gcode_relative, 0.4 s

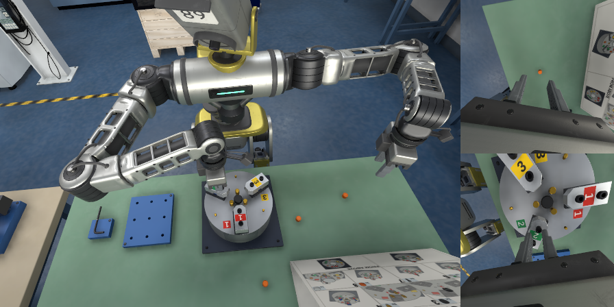R 277 -62 156, 0 0 -100, 100 5 0, 20. L 289 400 181, 0 0 -100, 93 -36 0, 42. Base. Camera 610 -21 757, -59 0 -81, 9 99 -6

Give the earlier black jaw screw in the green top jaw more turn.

T1 G91 G1 X4.6 Y7.4 Z0.0 A-0.1 B0.1 C44.1 S19.7
